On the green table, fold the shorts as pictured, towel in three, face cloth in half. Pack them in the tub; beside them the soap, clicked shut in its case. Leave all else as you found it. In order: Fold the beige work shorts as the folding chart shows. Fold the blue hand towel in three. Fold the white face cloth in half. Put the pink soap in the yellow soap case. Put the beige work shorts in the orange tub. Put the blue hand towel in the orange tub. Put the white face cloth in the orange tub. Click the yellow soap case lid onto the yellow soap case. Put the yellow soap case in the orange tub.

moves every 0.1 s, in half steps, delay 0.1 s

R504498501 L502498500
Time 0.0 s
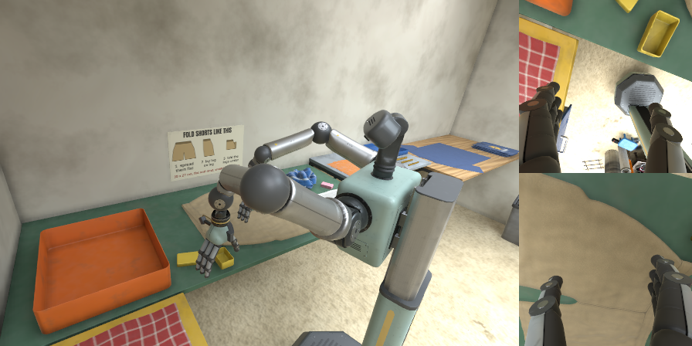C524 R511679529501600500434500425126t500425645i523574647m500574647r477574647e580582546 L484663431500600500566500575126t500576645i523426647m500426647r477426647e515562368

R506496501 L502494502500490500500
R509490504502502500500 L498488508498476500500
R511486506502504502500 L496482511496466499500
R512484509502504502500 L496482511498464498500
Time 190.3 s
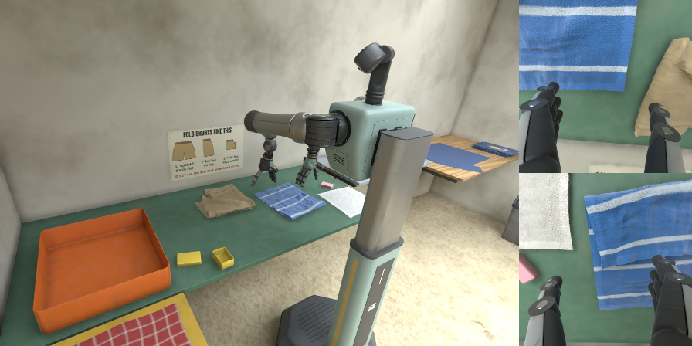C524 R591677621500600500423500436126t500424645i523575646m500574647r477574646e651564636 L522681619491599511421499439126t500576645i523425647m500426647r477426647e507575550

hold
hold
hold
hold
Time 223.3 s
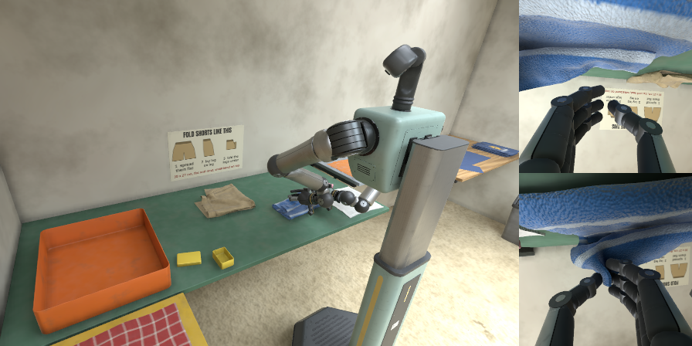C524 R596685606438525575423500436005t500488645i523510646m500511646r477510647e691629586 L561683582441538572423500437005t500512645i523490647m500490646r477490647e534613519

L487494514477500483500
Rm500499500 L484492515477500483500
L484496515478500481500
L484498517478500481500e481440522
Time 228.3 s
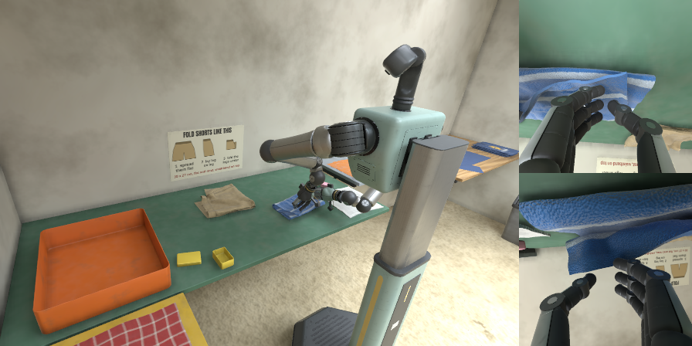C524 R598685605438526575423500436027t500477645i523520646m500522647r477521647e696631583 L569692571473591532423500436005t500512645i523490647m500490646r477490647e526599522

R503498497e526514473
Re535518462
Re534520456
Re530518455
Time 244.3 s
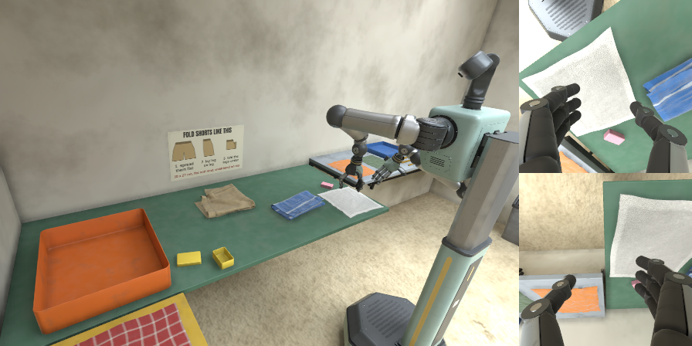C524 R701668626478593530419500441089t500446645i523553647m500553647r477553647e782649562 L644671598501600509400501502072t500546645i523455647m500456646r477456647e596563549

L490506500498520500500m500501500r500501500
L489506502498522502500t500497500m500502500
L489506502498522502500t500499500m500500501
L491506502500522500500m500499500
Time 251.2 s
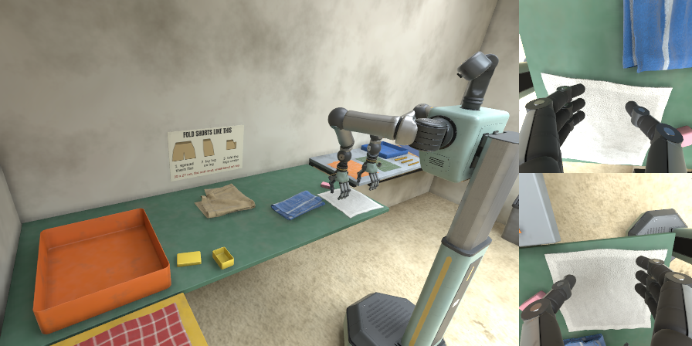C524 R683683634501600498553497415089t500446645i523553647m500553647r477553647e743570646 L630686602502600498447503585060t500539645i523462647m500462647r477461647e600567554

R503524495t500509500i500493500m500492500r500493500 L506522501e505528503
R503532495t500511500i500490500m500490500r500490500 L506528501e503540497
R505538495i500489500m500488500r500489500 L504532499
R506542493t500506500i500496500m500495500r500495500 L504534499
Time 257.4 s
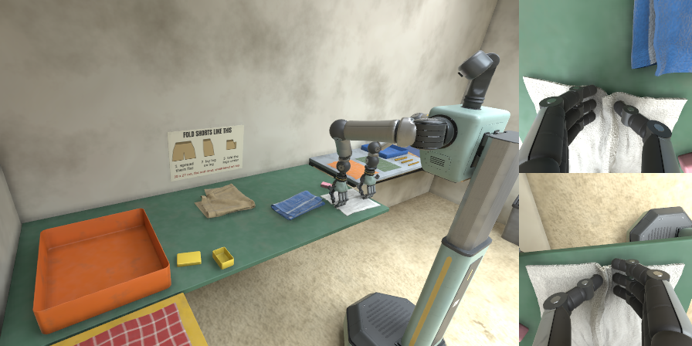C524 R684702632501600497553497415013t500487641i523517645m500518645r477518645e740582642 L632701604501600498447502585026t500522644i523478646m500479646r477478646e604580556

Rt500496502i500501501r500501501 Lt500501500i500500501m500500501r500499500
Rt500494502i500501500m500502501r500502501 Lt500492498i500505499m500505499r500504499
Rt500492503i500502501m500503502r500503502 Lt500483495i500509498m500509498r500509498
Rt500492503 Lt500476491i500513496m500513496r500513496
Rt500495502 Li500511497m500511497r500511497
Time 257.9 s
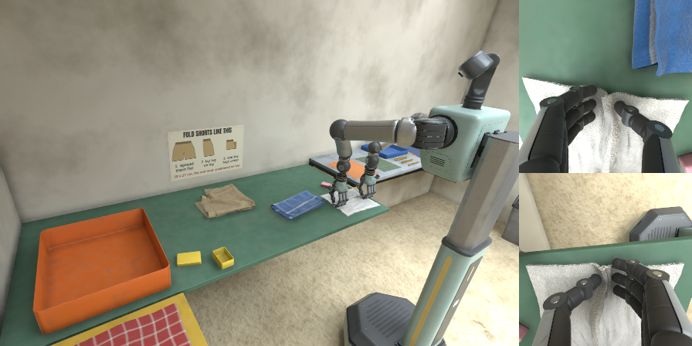C524 R684702632501600497553497415016t500484642i523519646m500518645r477518645e740582642 L632701603501600498447503585022t500519643i523480646m500480646r477480646e604580556

Rt500500501i500498499m500500501r500501500 Lt500487495i500508498m500509498r500509498
Rt500505499i500496499m500498499r500498500 Lt500496499i500503500m500507499r500504500
Rt500507498i500495498m500497499r500497499 Lt500500502i500499501m500505500r500501501
Rt500512496i500493498m500493498r500494499 Lt500501502
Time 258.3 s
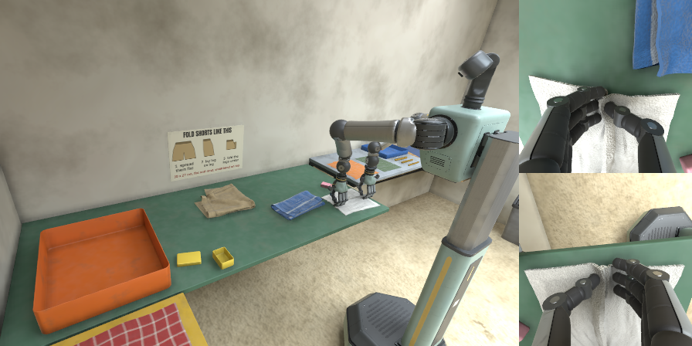C524 R684702632501600498553497415017t500483643i523519646m500518646r477518646e740582643 L632702603502600498447503585005t500507639i523490643m500484645r477488644e604580556

Rt500516493i500491497m500491497r500491497 Lt500502502i500498502m500504500r500500501
Rt500516493i500491497m500490497r500491497 Lt500496499i500502500m500507498r500503499
Rt500514493i500492498m500490497r500492498 Lt500495498m500508498r500504499
Rt500514493m500489497 Lt500489495i500506498m500511497r500507498
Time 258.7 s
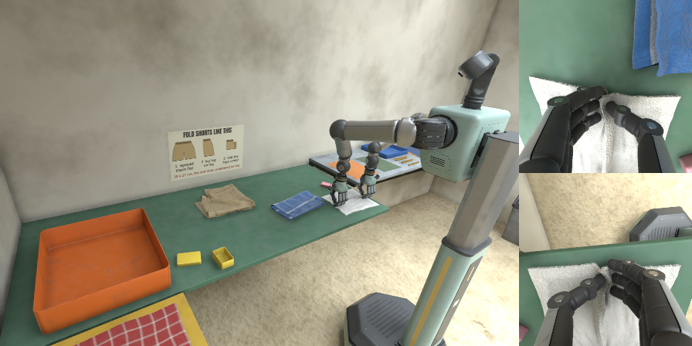C524 R684702632501600497553497415006t500492641i523511644m500515645r477512644e740582642 L632701603502600498447503585006t500509641i523489645m500485646r477488645e604580556

Ri500495499r500495499 Lt500486493i500507497m500513496r500509497
Rt500514493i500495499m500488497r500495499
Lt500486493i500505499m500514496r500508497
Ri500495498
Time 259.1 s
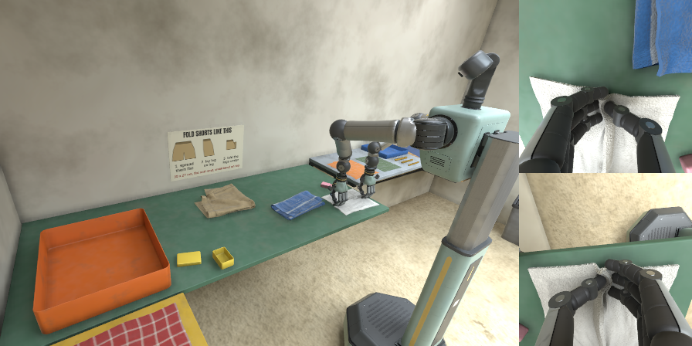C524 R684702632501600497553497415005t500492641i523508644m500515645r477509643e740582642 L632701603502600498447503585004t500507641i523495642m500485646r477490644e604580556

Rt500515493i500495498m500487497r500495498 Lr500508497
Lt500486493
Rt500515492i500495498 Lm500515495r500509497
Rt500516492i500494498r500494498 Li500501499
Rm500486496 Li500502499
Lt500486492
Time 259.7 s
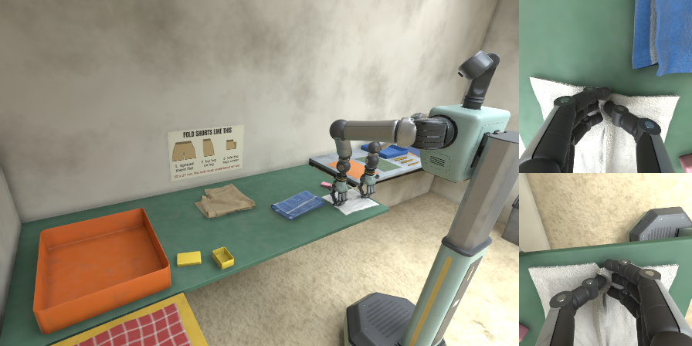C524 R684702632501600497553497415005t500493642i523507644m500515646r477508644e740582642 L632701603502600498447503585004t500506641i523498642m500485646r477491645e604580556

R504500499t500516491 L498502498
R504492499i500494498 L498494498
R502484498 L499486496m500516495
R502476498r500495498 L499476496
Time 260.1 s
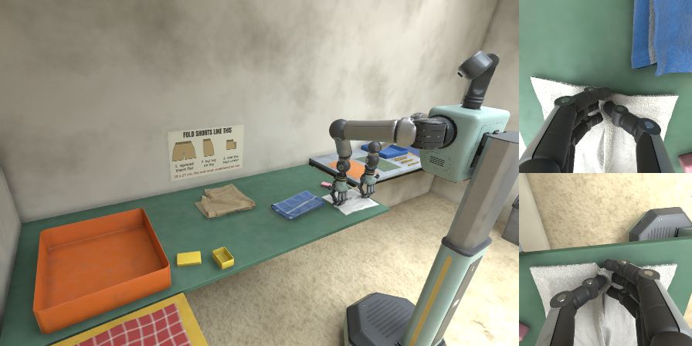C524 R684701632501600497553497415005t500493642i523506644m500515646r477507644e740582643 L632700604502600497447503585003t500506641i523499642m500485646r477491645e604580556

R502468498t500517491m500486495 L501468496t500486492r500509497
R502462498502500500500 L500462498i500501500
R502460500 L500460498t500486493
R502458502r500494498 L498458500502500500500
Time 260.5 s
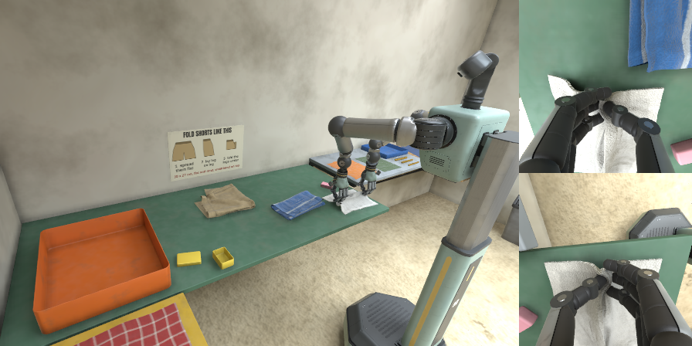C524 R684694632501600498553498415005t500493642i523506644m500515646r477507644e741578644 L632694603501600498447503585002t500505641i523499642m500486647r477493645e602576555

R502456502i500494498 L498456500m500516495
R499452504m500485496 L498452502t500485492i500501500
R499450504m500485495 L497450503500498502500i500502500m500517494r500508496
R497450505502500500500i500494497 L495450503e498466500
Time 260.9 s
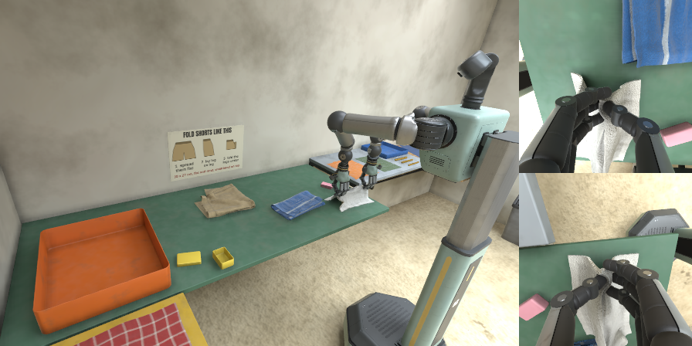C524 R683683633501600498553498415005t500493643i523506644m500515646r477507644e744571646 L631683604501600499447502585002t500505642i523499642m500486647r477493645e600568553

R496452509t500518490m500485495e500466502 L495452505i500502499r500509496e500466500
R494452511 L494454509502500500500t500484491i500502499
R493456513 L492456510
R492458517 L489458512
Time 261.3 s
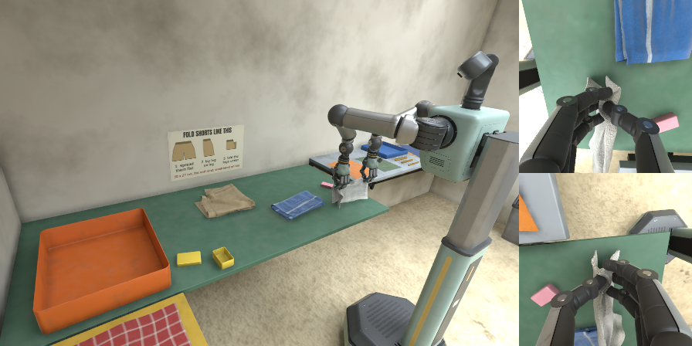C524 R682674635501600499553499415005t500493643i523505644m500515646r477507644e744565646 L630674606501600500447501585002t500505642i523501642m500486647r477494645e599563553

R490462520502500500500r500494497 L488460516
R489466522 L488466518
R487472524 L488470520
R486476526 L485476521500500502500
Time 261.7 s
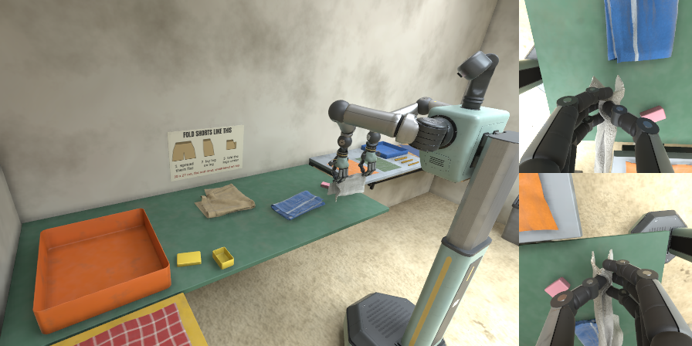C524 R679667640501600500553499415005t500493643i523505644m500515646r477507644e744560646 L628666610501600500447501585002t500505642i523501642m500486647r477494645e599558552

R484480527 L485480523
R484484527 L485484523
R484490527502500502500 L485488523
R484492525 L485494523502500500500
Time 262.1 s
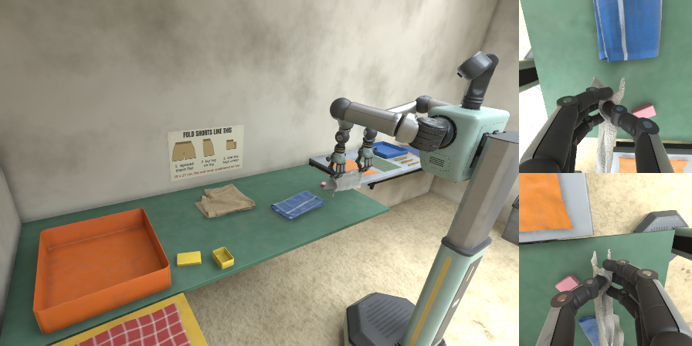C524 R675663646501600500553499415005t500493643i523505644m500515646r477507644e742558645 L624662615500600499447501585002t500505642i523501642m500486647r477494645e601556554

R486496526 L485496523
R487498524 L485498521
R490500520 L488500518
R490500516 L491502514
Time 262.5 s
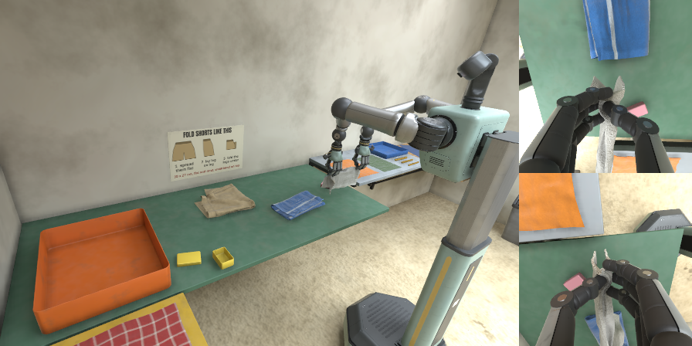C524 R672662651500600500553500415005t500493643i523505644m500515646r477507644e739558644 L621661621500600500447500585002t500505642i523501642m500486647r477494645e603556556

R494500511 L492500509
R499502504
L500500498m500518493
hold
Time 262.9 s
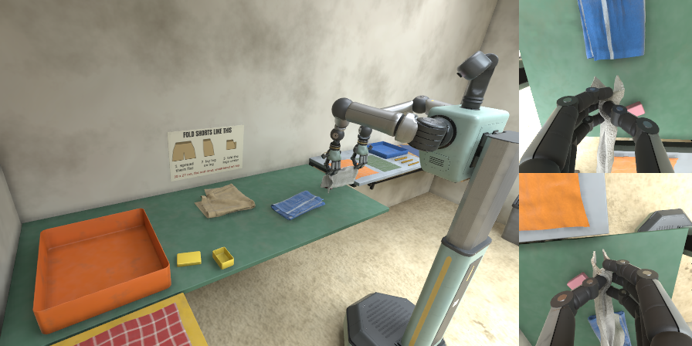C524 R671662653500600500553500415005t500493643i523505644m500515646r477507644e737558644 L620661623500600500447500585002t500505642i523501642m500486647r477494645e604556558

hold
hold
hold
hold
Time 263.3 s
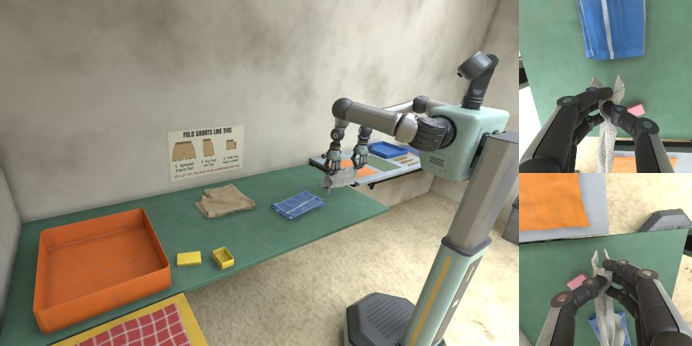C524 R671662653500600500553500415005t500493643i523505644m500515646r477507644e737558644 L620661623500600500447500585002t500505642i523501642m500486647r477494645e604556558

hold
hold
hold
hold
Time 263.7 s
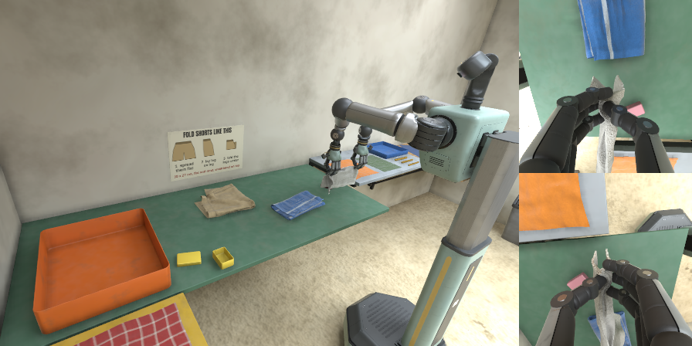C524 R671662653500600500553500415005t500493643i523505644m500515646r477507644e737558644 L620662623500600500447500585002t500505642i523501642m500486647r477494645e604556558

hold
hold
hold
hold
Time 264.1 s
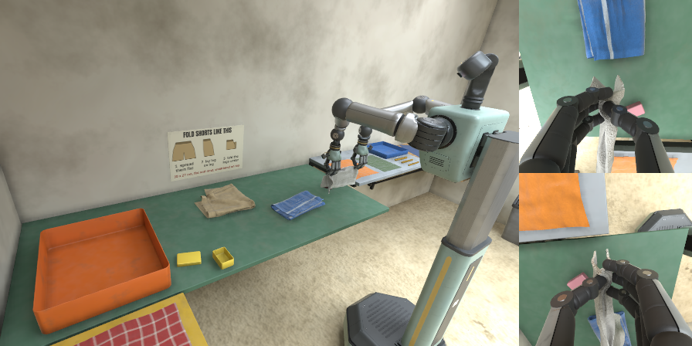C524 R671662653500600500553500415005t500493643i523505644m500515646r477507644e737558644 L620662623500600500447500585002t500505642i523501642m500486647r477494645e604556558

hold
hold
hold
hold
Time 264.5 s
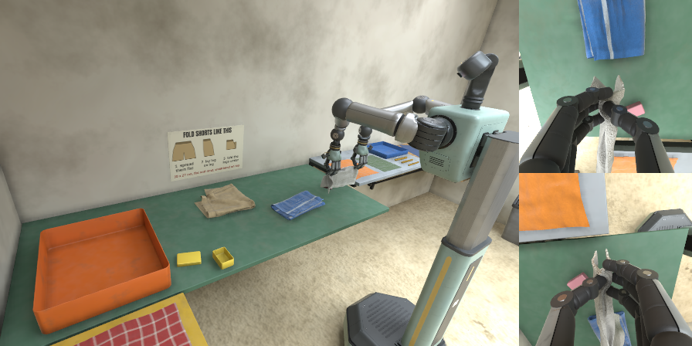C524 R671662653500600500553500415005t500493643i523505644m500515646r477507644e737558644 L620662623500600500447500585002t500505642i523501642m500486647r477494645e604556558

hold
R502504498 L501506496
R503510497 L501512496
R505516495 L501516494
R505518495 L504516493
R506518493502500500500 L504516491
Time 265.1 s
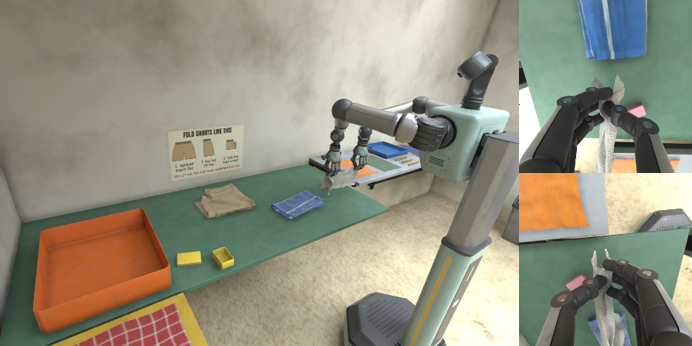C524 R671664653500600500553500415005t500493643i523505644m500515646r477507644e737560644 L620664622500600500447500585002t500505642i523501642m500486647r477494645e604558558

R508518491 L506518489502500502500
R509518488504500501500 L507518487503500503500
R511518486503500503500 L507518485
R512520484503500503500 L508518481504500501500
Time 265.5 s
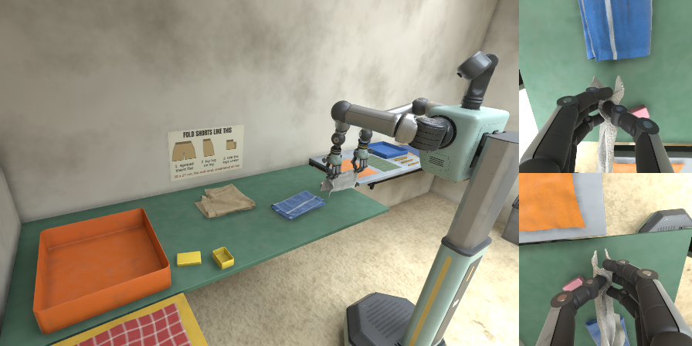C524 R672668652499600501553501415005t500493643i523505644m500515646r477507644e738562644 L621667621499600501447498585002t500505642i523501642m500486647r477494645e603560557

R514520484505500503500e505506503 L512520480505500503500e493506494
R514520481505500503500 L513520478505500503500
R515518477505500503500 L514520474507500504500
R518522473507500504500 L516522473507500504500
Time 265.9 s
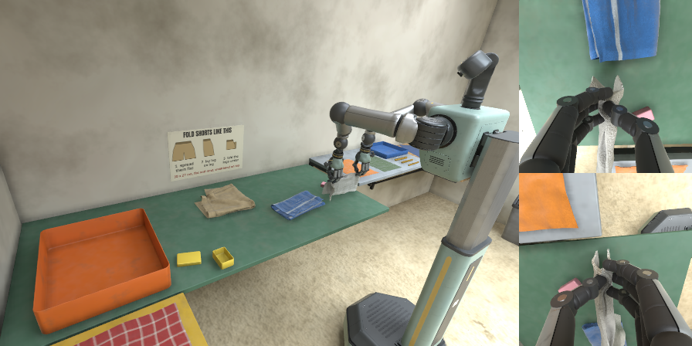C524 R674672648497600504553505416005t500493643i523505644m500515646r477507644e740563645 L623671617497600504447495585002t500505642i523501642m500486647r477494645e601561555

R520522472509500506500 L519522469507500506500
R523524470509502506500 L519522467509500506500
R523524468509502506500 L519522467509498504500
R524526466509500506500 L522526464509498504500
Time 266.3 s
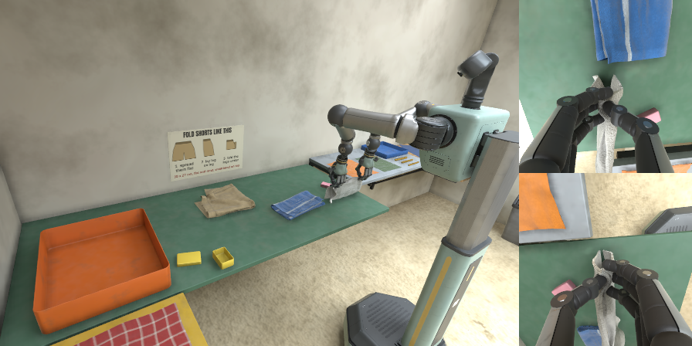C524 R678677643494599510553512416004t500493643i523505644m500515646r477506644e744566646 L627676612493599510448488584002t500505642i523501642m500486647r477494645e599563552

R524528464509500506500 L522528462509500506500
R522528464509500506500 L522526462509500506500
R524528462509500506500 L522528462509500506500
R524528462509500506500 L522528462509500506500
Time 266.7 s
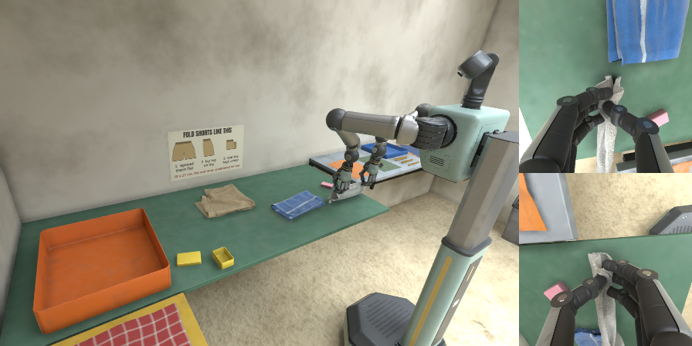C524 R682683635490598516552519417004t500493643i523505644m500515646r477506644e747570646 L631682604490598516448481583002t500505642i523501642m500486647r477494645e597567550

R524530462509500506500m500485495e497522497 L524530462509500506500e498524498
R526530465509500504500 L524530462509500504500e500520500
R524528464509500506500 L522528462509500504500e501526496
R522528466509500506500 L522526464509500506500e498540489
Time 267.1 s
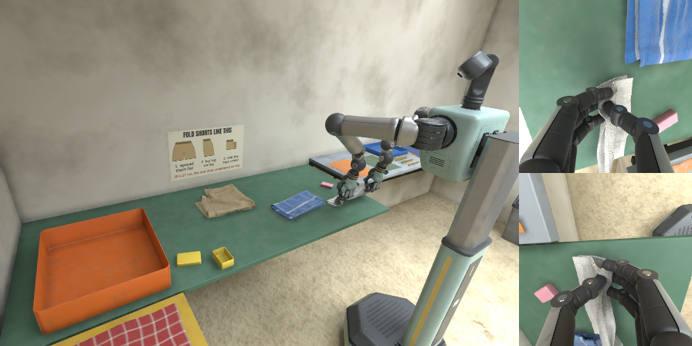C524 R687689628486596523551527418004t500493643i523505644m500514646r477506644e746575646 L636688597486596523449473582002t500505642i523501642m500486647r477494645e597572549

R522528466507500504500 L522526466507500506500e496552481
R521526468505500503500 L519526467505500503500
R519522469505500503500r500494498 L517524469505500503500
R518522473505500503500 L518522471505500503500
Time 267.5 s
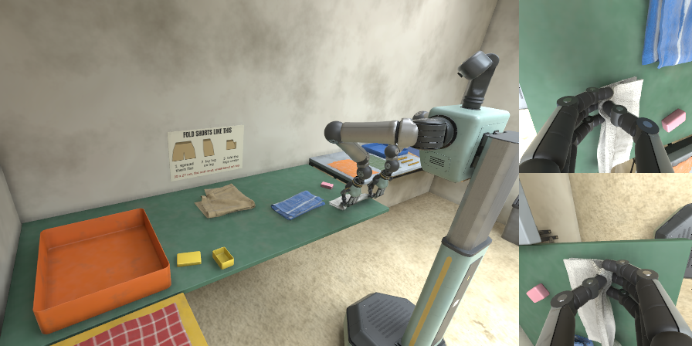C524 R691695621483595528550533420004t500493643i523505644m500514646r477506644e746580645 L640694590483595528450467580001t500505642i523501642m500486647r477494645e596581546

R518520475e509534494 L518518473505500503500e501532488
R517516477503500503500m500485495e518538494 L518516475e498534481
R515514479e515532495 L515514477502500500500e498532481
R514512481e508524493 L512512480502500500500
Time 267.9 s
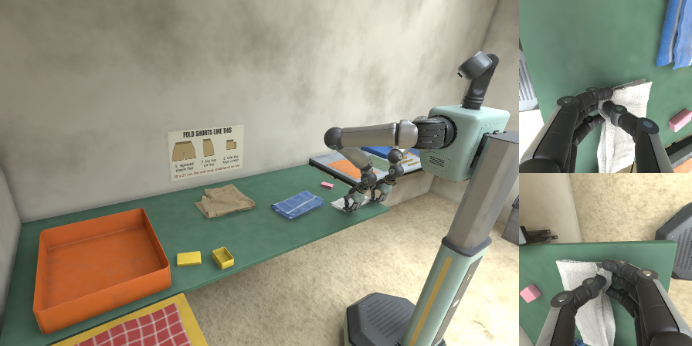C524 R694699616481593530550536421004t500492643i523505644m500514646r477506644e747587643 L643698585481593531451464579001t500505642i523501642m500486647r477495645e597587544

R512510484502500500500 L510510484
R506504491 L506506489
hold
hold
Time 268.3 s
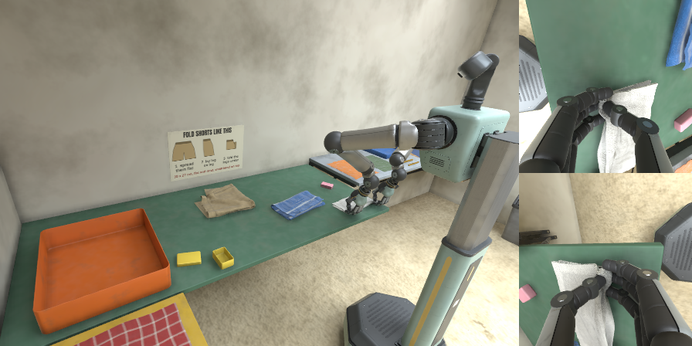C524 R696701613480593531550537421004t500492643i523505644m500514646r477506644e748591642 L645700582480593531451463579001t500505642i523501642m500486647r477495645e597590542

hold
R503498495t500516491i500496498m500486495r500496498 L503500495t500486492i500499500m500516494r500506497
R506496491t500507497i500501501m500491498r500501500 L504498491t500495497i500495502m500511496r500501499
R508496490t500494501i500509503m500500499r500508502 L507496487t500508502i500487504m500502499r500493502
R508496490t500493502i500508503m500499500r500507502 L507496487t500508503i500488504r500494502
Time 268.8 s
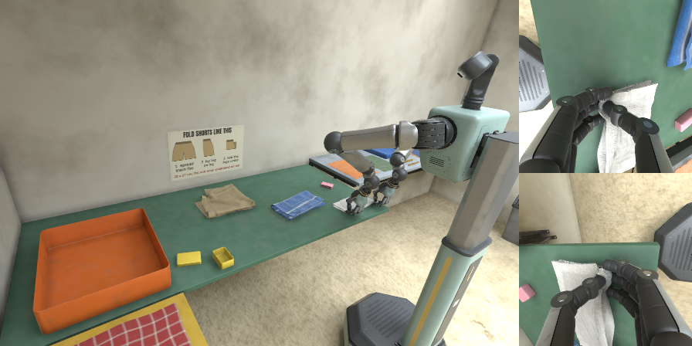C524 R697701612480593531550537421005t500492643i523506644m500514647r477507644e748591642 L645700581481593531451463579002t500505642i523499643m500486647r477494645e597591542

R508494490t500489502i500511502m500502500r500510502 L508496490t500512503i500486504m500499499r500490502
R506494489t500493502i500505501m500499500r500504501 L508496490502500500500t500509503i500494502m500500499r500495501
R504496489t500492501i500505500m500503500r500505501 L508494490t500509502i500494501m500496500r500494501
R504496489t500498500i500501500m500501500r500501500 L506494489t500503500i500499500m500499500r500499500
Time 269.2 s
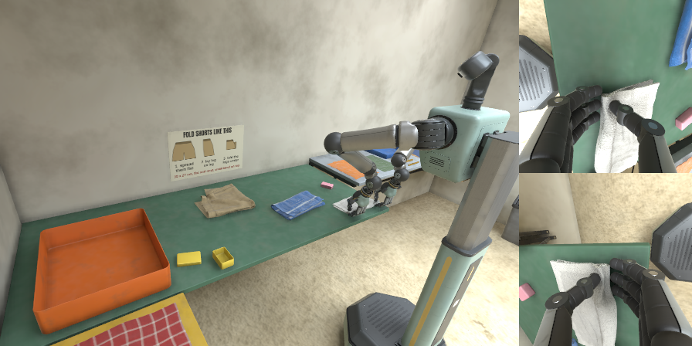C524 R698700610480593531549537421015t500483645i523516647m500515647r477515647e748592642 L647699579480593532451463579012t500516645i523486647m500486646r477485647e597591542

R506494489t500496500i500504500m500505500r500504500 L508494490t500504500i500496500m500495501r500496500
R508492490t500500499i500501500m500502500r500501500 L508494490t500500499i500499499m500499500r500499499
R508490490t500497500i500504500m500505500r500504500 L508490490498500500500t500503500i500496500m500495500r500496500
R506486491497500497500t500499500i500501500m500501500r500501500 L506486491494500499500t500501500i500499500m500499500r500499500
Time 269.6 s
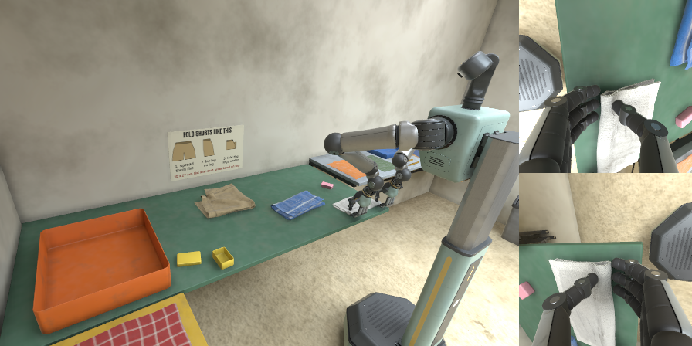C524 R699699608480593531550537421021t500480645i523518647m500518647r477518647e748592642 L648698577480593532451463579019t500519645i523483646m500483647r477483647e597592542

R504478493493500496500t500496500i500504500m500504500r500505500 L504478493493500496500t500504500i500495500m500495500r500496500
R503468497489500494500t500499500i500501500m500501500r500501500 L503470497491500494500t500501500i500498500m500499500r500499500
R500460498488500491500t500496500i500504500m500504500r500504500 L500460500488500491500t500504500i500495500m500496500r500495500
R500456502486500491500t500499500i500501500m500501500r500501500 L497454503484500490500t500501500i500499500m500499500r500499500
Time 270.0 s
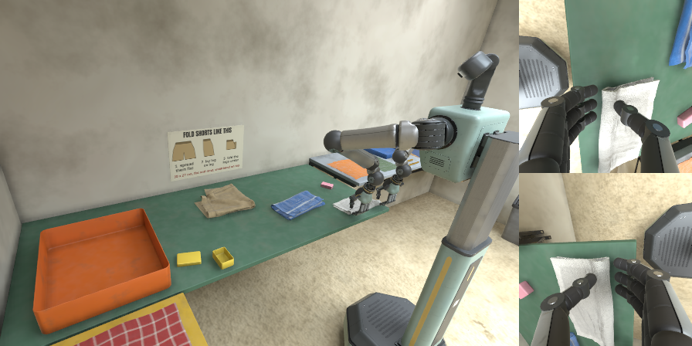C524 R700693607484595525551530419026t500478645i523521647m500521647r477521647e748589643 L649693576484595526450469581024t500522645i523480647m500480647r477480647e596589542

R494450507484500490500t500496500i500504500m500504500r500504500 L494452507484500490500t500505500i500496500m500496500r500496500
R494452511484500488500t500493500i500507500m500506500r500507500 L494454509483500492500t500507500i500494500m500493500r500493500
R497470505t500490500i500510500m500510500r500510500 L496468507489500496500t500510500i500490500m500490500r500490500
R500490502t500488500i500512500m500511500r500511500 Lt500512500i500489500m500489500r500488500
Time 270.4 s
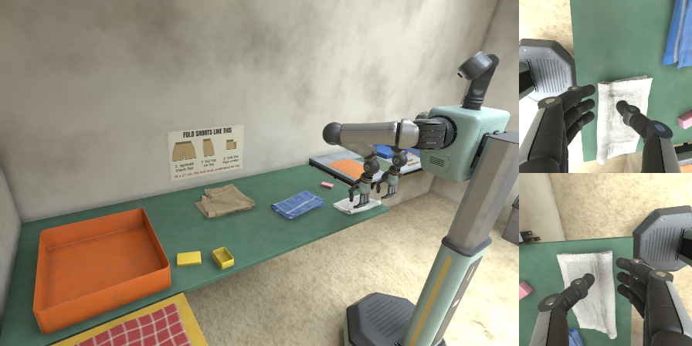C524 R699684608491598515553517417035t500473645i523526647m500526647r477526647e750581646 L648683577491598515448482584034t500527645i523475647m500475647r477475647e594581542

R500498498t500490500m500510500r500509500 Lt500511500i500490500m500490500r500490500
Ri500506500m500506500 Li500493500
hold
hold
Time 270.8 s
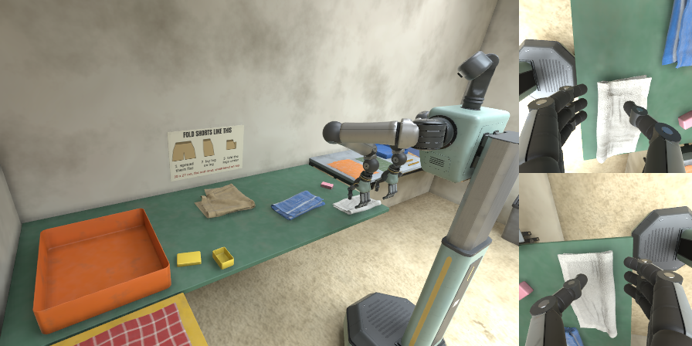C524 R699683608491599515553517417056t500463645i523536647m500536647r477536647e750580646 L648683577491599514448483584055t500537645i523464647m500464647r477464647e594579542

hold
R502498498
Re500496502 Le498500502
R500496498e499500504 Le498502502
Re501506504 L500496498e496504501
Re501508504 Le496506501
